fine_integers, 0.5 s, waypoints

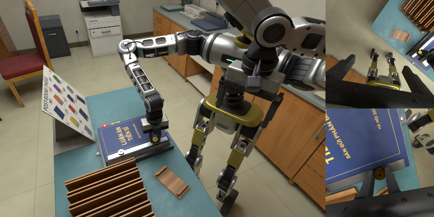R 365 -189 85, 0 0 -100, -83 55 1, 25. L 383 128 433, 0 0 -100, 0 -100 0, 110. Base. Camera 802 208 755, -60 -48 -64, -63 77 1
36518,-18871,8472,14827,-27677,-87,2481,38298,12767,43333,31411,16,-3,11000,0,0,0

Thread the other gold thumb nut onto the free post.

36505,-18847,8030,11725,-29134,-77,0,38306,12769,43336,31411,17,-5,11000,17,-1,0
